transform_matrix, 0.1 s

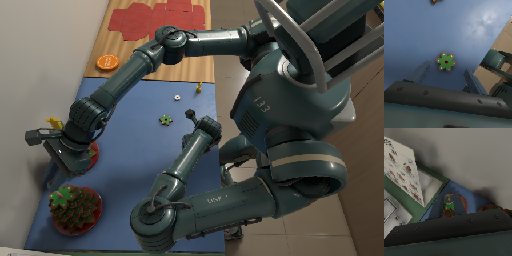R 616 209 235, 51 49 -71, 70 -71 1, 23. L 247 -3 58, 8 -25 -96, -95 -31 0, 83. Base. Camera 308 422 829, -5 -55 -84, -100 -1 6
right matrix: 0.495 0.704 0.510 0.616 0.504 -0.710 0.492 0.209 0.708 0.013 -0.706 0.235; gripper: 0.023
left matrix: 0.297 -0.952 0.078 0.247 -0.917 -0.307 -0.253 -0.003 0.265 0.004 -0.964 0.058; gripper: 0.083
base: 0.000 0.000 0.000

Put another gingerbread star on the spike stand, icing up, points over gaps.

right matrix: 0.489 0.705 0.514 0.620 0.501 -0.709 0.496 0.212 0.714 0.015 -0.700 0.226; gripper: 0.015
left matrix: 0.297 -0.952 0.078 0.247 -0.917 -0.307 -0.253 -0.004 0.265 0.004 -0.964 0.058
